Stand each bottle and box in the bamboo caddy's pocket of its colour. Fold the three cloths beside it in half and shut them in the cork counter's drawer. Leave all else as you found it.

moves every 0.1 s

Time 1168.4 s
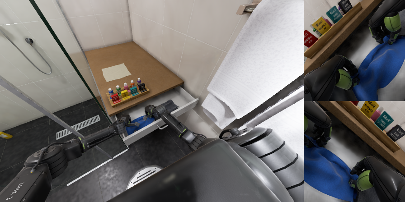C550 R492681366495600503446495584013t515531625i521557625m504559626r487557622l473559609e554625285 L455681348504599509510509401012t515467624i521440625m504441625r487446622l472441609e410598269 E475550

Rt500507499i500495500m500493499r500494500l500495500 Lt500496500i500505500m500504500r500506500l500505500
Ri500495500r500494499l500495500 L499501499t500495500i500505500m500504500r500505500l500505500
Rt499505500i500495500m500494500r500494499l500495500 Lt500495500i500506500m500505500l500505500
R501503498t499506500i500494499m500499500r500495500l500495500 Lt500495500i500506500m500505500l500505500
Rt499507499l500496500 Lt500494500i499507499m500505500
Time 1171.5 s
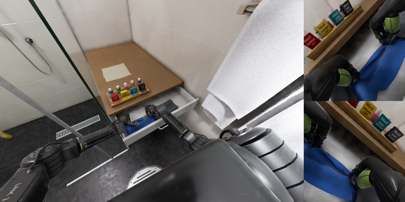C550 R492678365495600503446495584000t516538624i522551626m504551625r487547622l473549609e556625284 L456677347504599509510509401000t513461625i521448626m501449626r487453621l472451609e408597268 E475550

R500487498 L501488497t506463481i498523489
R500488498 L500488498
R500488498 L501488498499500499500
R500490498 L501490498
R500493498 L500493498500500500500
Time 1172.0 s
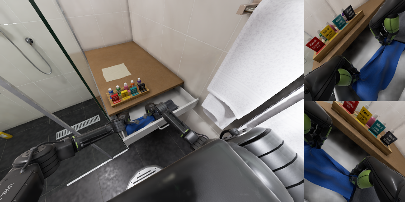C550 R492672364495600502446495584000t516538624i522551626m504551625r487547622l473549609e557625284 L456672346505600509510508401000t515460625i522447626m501450626r487453621l472451609e405595268 E475550

hold
hold
hold
hold
R501493498500500501500 L501494498
R502487497 L502488496
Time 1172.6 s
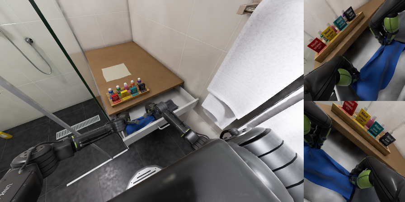C550 R493670364494600502446495584000t516538624i522551626m504551625r487547622l473549609e557625284 L456670346505600509510508401000t515460625i522447626m501450626r487453621l472451609e405594268 E475550

R504482496 L503481495e493490503
R504478495 L504478495
R504477494501500501500 L505477494
R504477493 L505477493
R505477492501500501500 L506478492501500500500
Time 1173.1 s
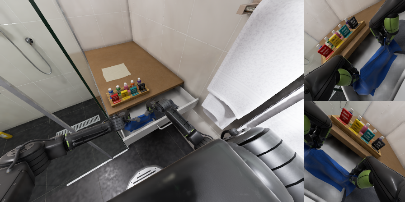C550 R495658361493600504446493584000t516538624i522551626m504551625r487547622l473549609e561624283 L459658343504599509510509401000t515460625i522447626m501450626r487453621l472451609e400589269 E475550

R506478492 L506479491
R506478491501500501500 L506479490501500501500e495491501
R506478490 L506479489502500501500e495491501
R507479489501500501500 L507479489
R507480489502500501500 L507479489501500500500
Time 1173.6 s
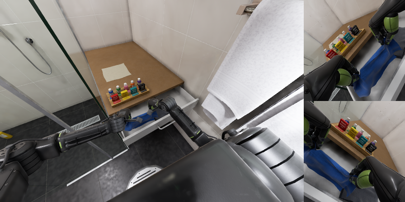C550 R499647356491599506446490584000t516538624i522551626m504551625r487547622l473549609e566624281 L462647338504599512510512401000t515460625i522447626m501450626r487453621l472451609e397586269 E475550

R507479489 L507479489502500500500
R507480489501500500500 L507481489
R505484491 L506484491501500500500
R503489494501500501500 L504489494
R502494496 L502494497
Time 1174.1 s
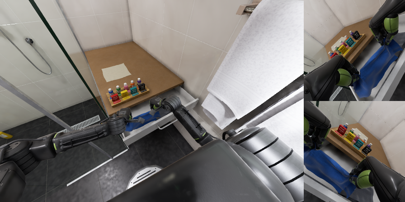C550 R501639352490599508447487584000t516538624i522551626m504551625r487547622l473549609e570623279 L465639334504599514510514401000t515460625i522447626m501450626r487453621l472451609e396584269 E475550

R500498498500500500500
hold
hold
hold
hold
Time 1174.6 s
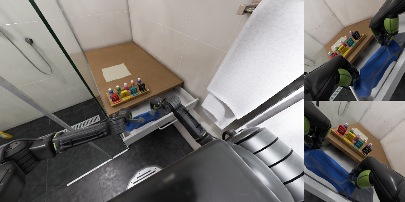C550 R501639352490599508447488584000t516538624i522551626m504551625r487547622l473549609e570623279 L465639334504599514510514401000t515460625i522447626m501450626r487453621l472451609e396584269 E475550

hold
hold
hold
hold
hold
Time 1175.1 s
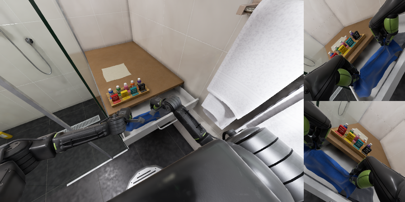C550 R501639352490599508447488584000t516538624i522551626m504551625r487547622l473549609e570623279 L465639334504599514510514401000t515460625i522447626m501450626r487453621l472451609e396584269 E475550

hold
R503500495 L502500495
R506502491 L505502490501500500500e501502500
R508503487501500500500 L508504486
R510504484 L510505484501500500500
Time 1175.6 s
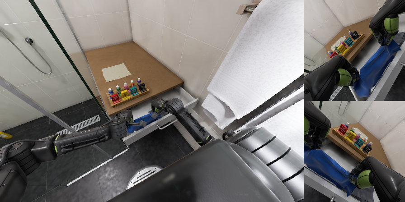C550 R504641348490599509446487584000t516538624i522551626m504551625r487547622l473549609e572623275 L467641329504599515510515402000t515460625i522447626m501450626r487453621l472451609e397585268 E475550

R511505483501500500500 L511505483501500500500
R511505483 L511506482501500500500
R511505483501500501500 L511506482501500500500
R511505483 L511506482502500500500e506508499
R511505483502500501500 L511505483502500500500
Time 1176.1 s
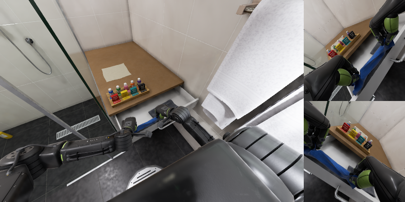C550 R510644339489599510447485583000t516538624i522551626m504551625r487547622l473549609e580621264 L473644320504598518510517402000t515460625i522447626m501450626r487453621l472451609e399591267 E475550

R511505483 L511505483502500501500
R511505482502500501500 L511506483502500501500
R510505483502500501500 L510505483502500500500
R508503487 L508503486502500500500
R505502491501500500500 L505503490
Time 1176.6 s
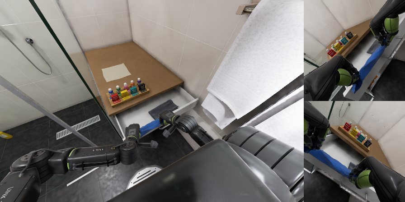C550 R515647332487598513447482583000t516538624i522551626m504550625r487547622l473549609e586618252 L478647313503598521510521403000t515460625i522447626m502450626r487453621l472451609e403596266 E475550

R502501495 L503501495
hold
R500499499
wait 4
R499499499 L499500499
hold
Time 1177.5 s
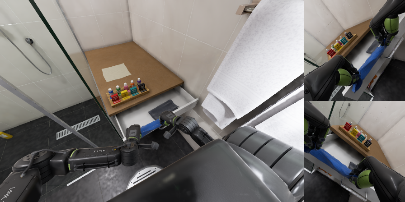C550 R515647331487598514447482583000t516538624i522551626m504550625r487547622l473549609e587617250 L479647312503598521510521403000t515460625i522447626m502450626r487453621l472451609e404597265 E475550

L499500499
hold
hold
R500495498 L500494498
R501489497501500501500 L501488497e499495505
R502484495 L503483496e500493507
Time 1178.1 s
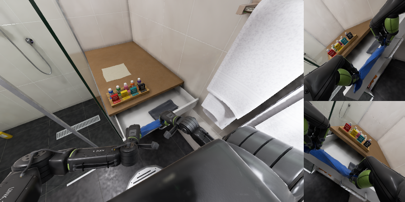C550 R516645330487598514447481583000t516538624i522551626m504550625r487547622l473549609e587617250 L479645312503598521510521403000t515460625i522447626m502450626r487453621l472451609e403596266 E475550

R502480495 L504480495
R502478496 L503478496
R501479497 L501479497500501500500
R499485499 L500485499
R498493500499500500500 L499494500
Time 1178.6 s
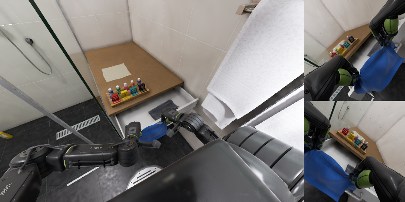C550 R516635329486598515447480582000t516538624i522551626m504550625r487547622l473549609e589616253 L480635310503598521509521403000t515460625i522447626m502450626r487453621l472451609e404594269 E475550

R498506501498500499500 L498506501499500500500
R498515502498500499500 L497515502498500500500e499502498
R498515502499500499500 L497515501498500499500e499502497
R498510501 L498510501e499501498
R498504499 L499505500499500500500
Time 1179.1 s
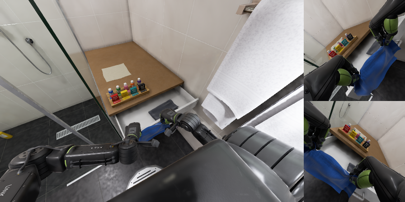C550 R516641330488599512447483583000t516538624i522551626m504550625r487547622l473549609e588617253 L479641311504598519509518402000t515460625i522447626m502450626r487453621l472451609e403594267 E475550

R499501499
hold
hold
hold
hold
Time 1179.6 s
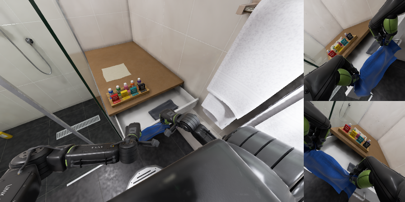C550 R515642330488599512447483583000t516538624i522551626m504550625r487547622l473549609e587617253 L479642311503598518509517402000t515460625i522447626m502450626r487453621l472451609e403594268 E475550

hold
hold
hold
hold
R499502501499500499500 L498503500
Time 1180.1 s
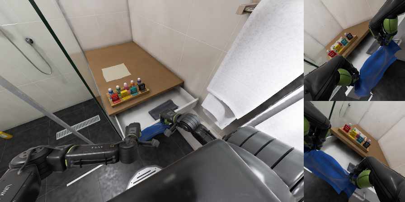C550 R516642330488599512447483583000t516538624i522551626m504550625r487547622l473549609e588617253 L479641311504598518509517402000t515460625i522447626m502450626r487453621l472451609e403594268 E475550

R497506503 L497506502
R496509504 L495509505
R495511505499500499500 L494511506499499499500
R494511507 L494512507
R494510508499500499500 L493511508499500500500
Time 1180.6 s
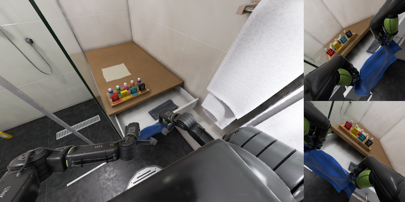C550 R514647333489599510446486583000t516538624i522551626m504550625r487547622l473549609e585619256 L477647315504598517510516402000t515460625i522447626m501450626r487453621l472451609e402595266 E475550

R493508509499500499500 L492508509499500500500
R492507510499500499500 L492506511498500500500
R491505511499500499500 L491505511498500500500e497494502
R490504512498500499500 L490504512498500499500e496493502
R490504512498500499500 L490504512e496495501
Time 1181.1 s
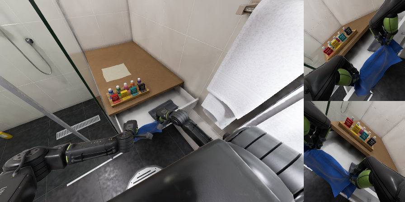C550 R509651340491599507446490584000t516538624i522551626m504550625r487547622l473549609e579622263 L473651321504599513510513401000t515460625i522447626m501450626r487453621l472451609e401593266 E475550

R491504512499500499500 L491504512498500500500e498496502
R491504511499500499500 L491504511e498496502
R491504511499500499500 L491504511499500500500
R491504511499500499500 L491504511499500499500
R491504512499500499500 L491504512499500499500
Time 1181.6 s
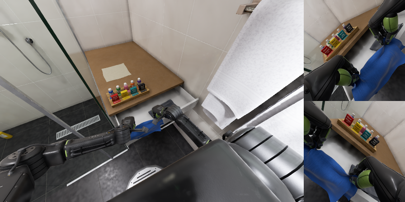C550 R505654346493600504446493584000t516538624i522551626m504550625r487547622l473549609e573624271 L469654328505599510510510401000t515460625i522447626m501450626r487453621l472451609e400591267 E475550

R491504512499500499500 L490504512499500500500
R491504511 L491504511499500500500
R493503508 L494503509499500500500
R496502505500500500500 L496502505
R498500502 L497500502
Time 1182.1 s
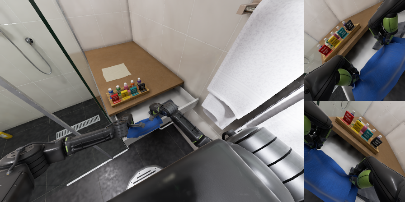C550 R501657352494600503446495584000t516538624i522551626m504550625r487547622l473549609e569624276 L465657333505600508510507401000t515460625i522447626m501450626r487453621l472451609e400590267 E475550

hold
hold
hold
hold
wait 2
R502495498 L502495496
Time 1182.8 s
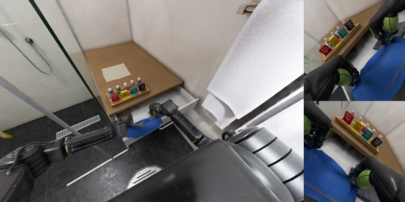C550 R501657352494600503446495584000t516538624i522551626m504550625r487547622l473549609e569624276 L465657334505600508510507401000t515460625i522447626m501450626r487453621l472451609e400590267 E475550

R503491495 L504491494501499500500
R505487493501500500500 L505487493502499500500e499495502
R506484492502499501500 L507484491
R507482491502499501500 L507482490502499501500
R507483491502499501500 L507483489502499501500
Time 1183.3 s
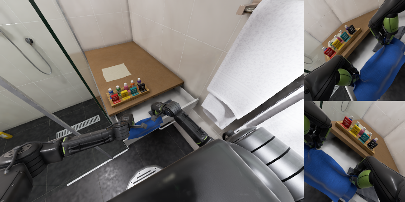C550 R504649349493600505445492583000t516538624i522551626m504550625r487547622l473549609e572623274 L468649329504599511511511401000t515460625i522447626m501450626r487453621l472451609e399589268 E475550

R507483491502499501500 L508484489502499500500
R507485490502499502500 L508485489502499500500
R507487489502499502500 L509487486503498501500
R507488488502498502500 L510489484504497501500
R508489487503497502500 L510490484503498500500e506503503
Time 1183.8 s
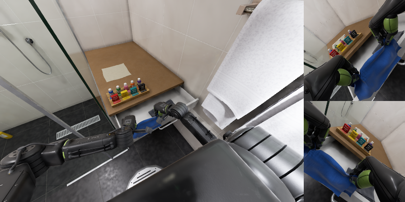C550 R508642343489599509443486581000t516538624i522551626m504550625r487547622l473549609e579621270 L473642323503599517515516402000t515460625i522447626m502450626r487453621l472451609e400591268 E475550

R508490487503497502500 L510490485503498500500
R508490488503497502500 L510489485504497501500
R508490488503497502500 L511490483503497501500
R508490487502497502500 L510490484503498501500
R507491488502498502500 L510491484504497501500
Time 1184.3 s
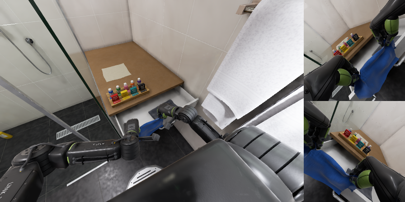C550 R512637337485598514439480577000t516538624i522551626m504550625r487547622l473549609e587617264 L478637315501597523519523405000t515460625i522447626m502450626r487453621l472451609e405593269 E475550

R506496489503496502500 L510496484504496501500e515508504
R506500490503494502500 L511501484503495501500e517510504
R505503490502494502500 L511504483503494501500e520513501
R505505491502494502500 L511506483503493501500e521515499
R504506491502493503500 L510507484503493501500
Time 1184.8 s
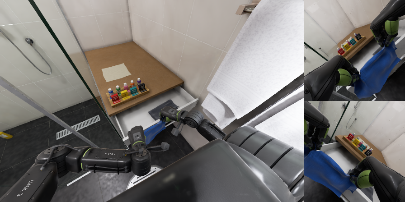C550 R515639332479596516432474569000t515539624i522551626m504550625r487547622l473549609e595611258 L483638306496596529529529409000t515460625i522447626m502450626r487453621l472451609e414600270 E475550

R504507492502493502500e513488493 L509509485503494501500e520520492
R503509494500496500500e506494497 L506512490500496500500e513521485
R500511496499498498500 L503516493497497499500e507520482
R498512498498498497500 L500518496497498499500e504517482
R499512500497499497500 L500519498497499499500e501512486
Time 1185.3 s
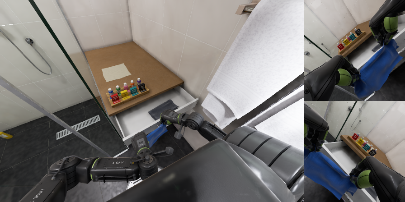C550 R516645331480597514427476564000t515539624i522551626m504550625r487547622l473549609e599608257 L486647302495596527535527410000t515460625i522447626m502450626r487453621l472451609e420610263 E475550

R498512501497501497500 L498517502496501498500
R497511503497503496500 L495514506496503498500
R495508505497504496500 L491510511495505498500
R495506507497506496500 L489507514495506498500
R494504508497506497500 L488504515496506498500
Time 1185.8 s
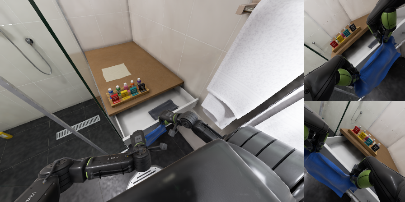C550 R514650333487599509431485571000t515540624i522551626m504550625r487547622l473549609e593613260 L483654307500598518529518406000t515459625i522447626m502450626r487453621l472451609e415609260 E475550

R493503509498506498500 L488501515498505499500e484488504
R493502510499506498500 L488498516498505499500
R493501509499506499500 L488497516498506499500
R493501509499505499500 L487497515499505499500
R492501510499505499500 L488497515499505499500
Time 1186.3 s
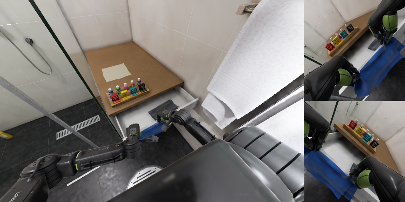C550 R511652339490599507439489578000t515540624i522552626m504550625r487547622l473549609e584619263 L477653317503599515520514403000t515459625i522447626m502450626r487453621l472451609e407603262 E475550

R491501510499505499500 L488498516498505500500
R491502510499504498500 L488499516498504500500e490488505
R491502511499504498500 L487500516499504499500e490488504
R491502512499504499500 L488500515499504499500e491490502
R490503511499503499500 L488502515498502499500e494492502
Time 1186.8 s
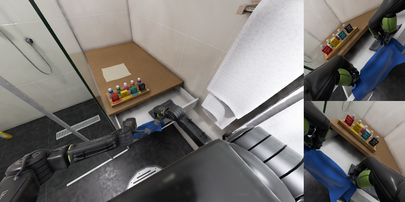C550 R506654345493600505445492583000t515540624i522552626m504550625r487547622l473549609e575623268 L471654326504599511512510401000t515459625i522447626m502450626r487453621l472451609e402597264 E475550

R490505512499501499500 L488504515498501500500e497494503
R490506513499501499500 L489505515499501500500e498495503
R490505513499501499500 L490505514499501500500
R492503510499501499500 L491503511499501500500
R495502506 L494502507
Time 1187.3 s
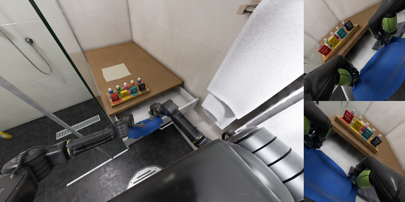C550 R502657352495600502446495584000t515540624i522552626m504550625r487547622l473549609e568625275 L466657333504600508510507401000t515459625i522447626m502450626r487453621l472451609e401594265 E475550

R497500502
L500499499
R500499499
hold
hold
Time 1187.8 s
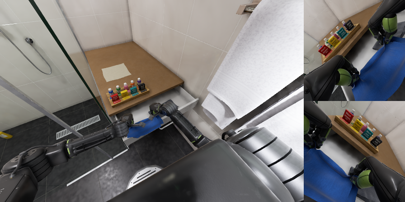C550 R501657353495600503446495584000t515540624i522552626m504550625r487547622l473549609e567625276 L465657334504600508510507401000t515459625i522447626m502450626r487453621l472451609e401594265 E475550

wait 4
L499499499
hold
hold
R500499499499500501500 L500499499500499500500
R500499500 L500500499500497500500
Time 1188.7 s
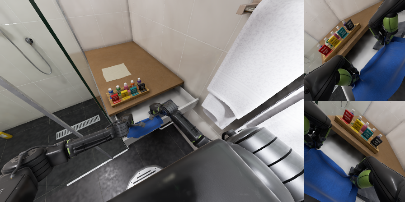C550 R502657353494600502446495584000t515540624i522552626m504550625r487547622l473549609e568625276 L465657334504600508511507401000t515459625i522447626m502450626r487453621l472451609e401594265 E475550

R500499501498499502500 L500500499500496500500
R500499500498499504500 L500500500500495500500
R501500500498499504500 L500500500500494500500
R501500500498499504500 L500500499500494500500
R501500501498499504500 L500500499500494500500
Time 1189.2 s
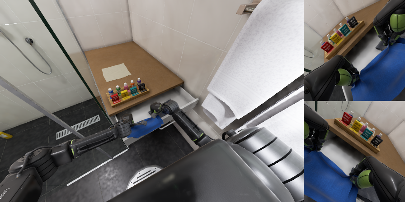C550 R501657353487599498445495583000t515540624i522552626m504550625r487547622l473549609e569624277 L465658334504600508521507403000t515459625i522447626m502450626r487453621l472451609e403596266 E475550

R500500500498499503500 L499500500500494500500
R500500500498499503500 L499500500500494500500
R500499501497499504500 L499500500500494500500
R500499501497499504500 L500500500500494500500
R500500500498499503500 L500501499500494500500e506501504
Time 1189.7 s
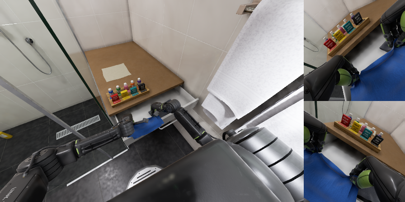C550 R501658354481598493443495582000t515540624i522552626m504551625r487547622l473549609e571623278 L465658335503600508533507406000t515459625i522447626m502450626r487453621l472451609e406598266 E475550

R501500500498500503500 L500501499500495500500
R500499500499500502500 L499499499500496500500
L499499499
hold
R500499499500500500500
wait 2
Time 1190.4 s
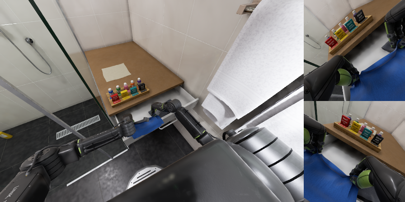C550 R502658354478597491443495582000t515540624i522552626m504551625r487547622l473549609e571623278 L465659335502600508537507407000t515459625i522447626m502450626r487453621l472451609e408599267 E475550

R499500500 L499500500
R497503502 L498503502
R496505504 L497505504
R496507505 L496507506
R495508506 L495508507501500500500
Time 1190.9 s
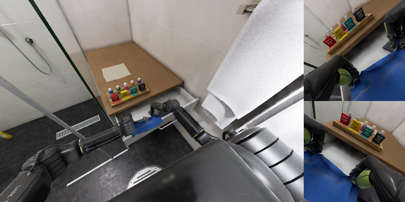C550 R500661356479597491443495582000t515540624i522552626m504551625r487547622l473549609e569623280 L464662337502600508537507407000t515459625i522447626m502450626r487453621l472451609e409599267 E475550

R495508506 L495508506
R496507504 L496506504
R497505502 L498504503
R499501501 L499502501
R500499500
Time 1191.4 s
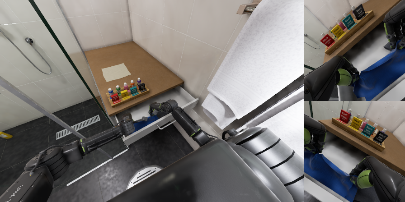C550 R499664359478597491443495582000t515540624i522552626m504551625r487547622l473549609e567623281 L462665340502600509537507407000t515459625i522447626m502450626r487453621l472451609e410600267 E475550

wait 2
R499499499
R499502500 L499501501
R498504502501500500500 L497504502
R496506504 L496507503
R495509505501499501500 L496509504501500500500
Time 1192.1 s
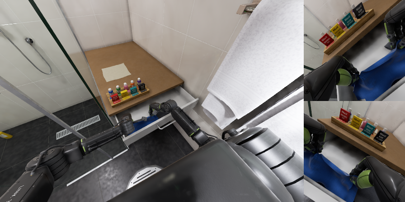C550 R498667360478597492443494582000t515540624i522552626m504551625r487547622l473549609e566623282 L461667341502600509537507407000t515459625i522447626m502450626r487453621l472451609e410600267 E475550

R495510505501499501500 L496509505
R496509505502500500500 L495509505501500501500
R495508505 L495509505
R495509505502501500500 L495509505501500500500e504500502
R495509505 L495509506502500500500e504499503
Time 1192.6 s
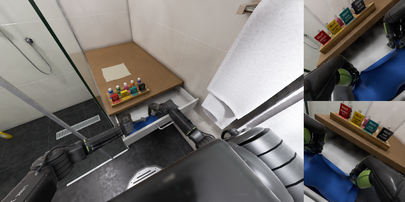C550 R495673364478597494443492582000t515540624i522552626m504551625r487547622l473549609e562624284 L459673344502599510537509407000t515459625i522447626m502450626r487453621l472451609e413602267 E475550

R495509505502500500500 L494509506
R495508506502500500500 L494509506501500501500
R495508506502500499500 L495508505501500501500
R496506504502500499500 L496506504502500500500
R497504503502500500500 L497504502
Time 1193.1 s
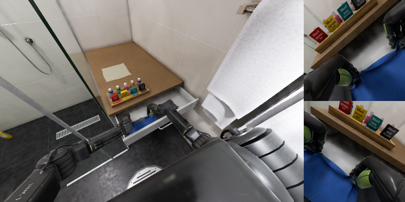C550 R493678367479598497443490582000t515540624i522552626m504551625r487547622l473549609e559624286 L457678348501599513537511408000t515459625i522447626m502450626r487453621l472451609e415603268 E475550

hold
L499500500
hold
hold
hold
Rt504526487i497483492m500494496r500503500l499503500 Lt504471486i497518492m503506496r500497501l500497501
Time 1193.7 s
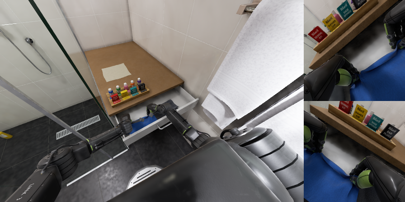C550 R493678368478598498443489581000t515540624i522552626m504551625r487547622l473549609e558624286 L456679349501599513537512408000t515459625i522447626m502450626r487453621l472451609e416603268 E475550

Rt502509496i499498498m500505499r500506499l498509501 Lt502491495i499503498m502495499r500493500l499488501
Rt500491500i498507499m500511500r500517500l499519501 Lt500512499i498488499m501484500r499482501l499482500
Rt500486501i497515500m501512500r500514500l500514500 Lt499518500i496484499m501487500r500482500l501482499
Rt500483502i498516500m500512501r501508500 Lt500521501i498482499m501485500l501489499
Rt500492501i499509500m500507500r500507500l501504499 Lt500510501i499492500m501493500r501494499l501495500
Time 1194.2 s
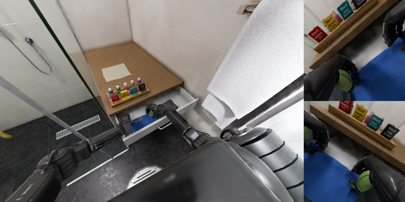C550 R493678368478598498443489581025t515527624i521567626m504566625r488563621l472566610e558624286 L456679349501599513537512408029t515476624i521430625m504432625r487433622l472430609e416603268 E475550

Ri500502500m500503500r500505500 Lt500502500i500499500
Rt500501500 Ll500499500
Rl500501500 Lt500499500
hold
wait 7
R500494498 L501493498
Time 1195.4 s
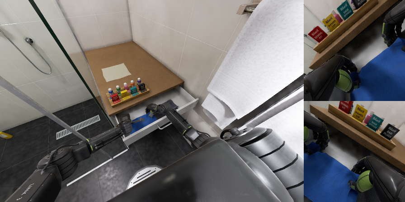C550 R493678368478598498443489581026t515527625i521567626m504567625r488567621l473569609e558624286 L456678349501599513537512408030t515476624i521431625m504431625r488431621l472429609e416603267 E475550

R500488498 L501488497
R501483497 L501483496
R502479497 L502479495
R503477497 L502477496
R503477497 L502478496
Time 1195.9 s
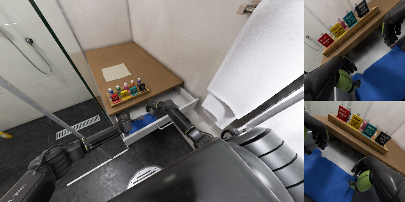C550 R494668367478598498443489581026t515527625i521567626m504567625r488567621l473569609e561624286 L458668347501599513537512408030t515476624i521431625m504431625r488431621l472429609e412601267 E475550

R503478497 L503478496e493491504
R503479497 L502479496e493490504
R502483498 L501483497
R501488498 L501488497
R501493498 L501493498
